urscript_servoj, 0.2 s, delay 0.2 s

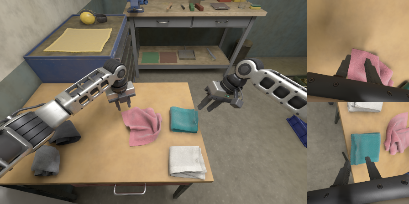R joints 46 47 -50 89 80 -82 25, 473 -215 907, 2 37 -93, -10 92 37, 38. L joints 50 18 -53 72 45 -95 -118, 519 136 861, 4 2 -100, 39 -92 0, 36. Torso joints 477. Base. Head 0 49. Camera 118 0 1347, 66 0 -75, 0 -100 0
servoj([0.8082, 0.8150, -0.8810, 1.5602, 1.3930, -1.4253, 0.4367]) # right
rq_move(166) # right
servoj([0.8674, 0.3197, -0.9204, 1.2627, 0.7800, -1.6503, -2.0629]) # left
rq_move(172) # left
set_torso([0.477])
set_base([0.000, 0.000, 0.0000])
set_head([-0.0007, 0.8513])

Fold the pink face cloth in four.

servoj([0.8269, 0.6878, -0.9768, 1.7108, 1.2243, -1.4836, 0.7361]) # right
servoj([0.8700, 0.3115, -0.9129, 1.2287, 0.7921, -1.6410, -2.0763]) # left
set_base([0.000, 0.000, 0.0001])
set_head([-0.0035, 0.8532])
